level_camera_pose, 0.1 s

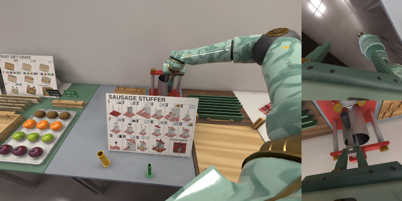R 121 390 625, 3 77 64, -100 -1 5, 23. L -511 285 -78, 0 100 1, 87 0 49, 110. Base. Camera 627, 0 69 72, 100 0 0
R530597406503577564400499505023 L372571230500600501587500549110 B500500500

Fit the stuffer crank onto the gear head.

R530597406503576565400500505000 L372571231
